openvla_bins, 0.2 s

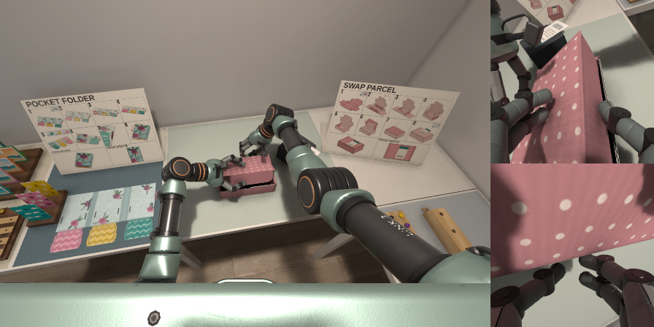R 10 -42 849, -43 47 77, -89 -9 -44, 14, tips 0 -16 146, 12 15 146, -12 15 147. L -15 35 737, 77 5 63, 14 96 -24, 51, tips 0 37 145, 12 -30 146, -12 -33 146. Base. Head 0 56. Camera 1545, 0 -56 -83

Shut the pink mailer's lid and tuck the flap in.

128 128 128 128 128 128 29 128 128 128 128 128 128 128 128 128 129 130 130 129 128 128 66 128 126 127 128 129 127 128 130 128 128 128 128 128 128
